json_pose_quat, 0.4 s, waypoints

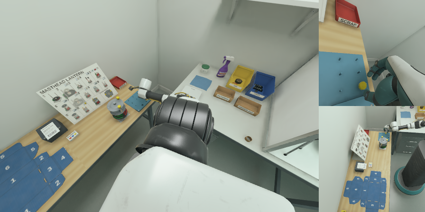R 376 -614 864, 0 0 -100, 61 -79 0, 30, tips 15 24 124, 24 69 125, 6 70 125, -10 40 66, -22 39 60. Base. Head -69 54. Camera 16 -75 1553, 22 -55 -81, -93 -37 0
{"arm": {"position": [0.376, -0.614, 0.864], "rotation": [0.001, 0.947, 0.322, 0.000], "gripper": 0.030, "thumb": [0.015, 0.024, 0.124], "index": [0.024, 0.069, 0.125], "middle": [0.006, 0.070, 0.125], "ring": [-0.010, 0.040, 0.066], "little": [-0.022, 0.039, 0.060]}, "base": [0.000, 0.000, 0.000], "head": [-1.196, 0.940]}

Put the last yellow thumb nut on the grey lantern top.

{"arm": {"position": [0.378, -0.613, 0.829], "rotation": [0.001, 0.946, 0.323, -0.001], "thumb": [0.014, 0.024, 0.124], "ring": [-0.010, 0.041, 0.065], "little": [-0.021, 0.039, 0.060]}, "head": [-1.195, 0.940]}
